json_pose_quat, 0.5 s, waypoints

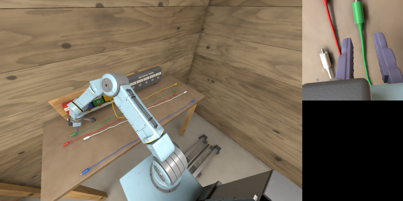R 589 326 56, 2 44 -90, 100 -5 -1, 27. Base. Camera 6 135 665, 58 -43 -69, -60 -80 0
{"arm": {"position": [0.589, 0.326, 0.056], "rotation": [0.157, -0.707, -0.671, -0.160], "gripper": 0.027}, "base": [0.000, 0.000, 0.000]}

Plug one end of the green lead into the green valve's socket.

{"arm": {"position": [0.589, 0.357, 0.014], "rotation": [0.154, -0.711, -0.666, -0.162]}}
